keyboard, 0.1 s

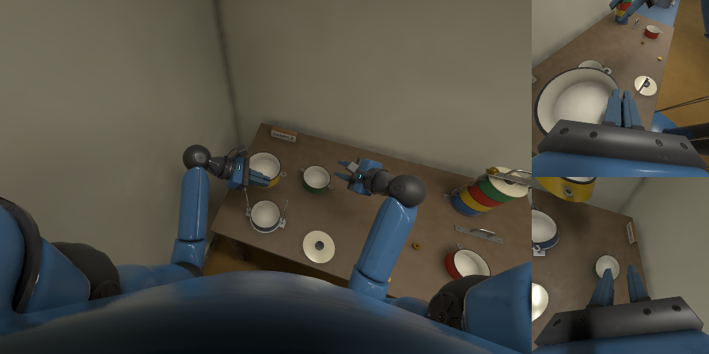R 241 588 367, -34 66 67, 27 -61 74, 26. L -3 615 337, 82 57 -1, -2 1 -100, 7. Base. Camera 1617, 0 87 50, 100 0 0

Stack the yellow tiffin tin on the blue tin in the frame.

L> d4 r11 s19 x6
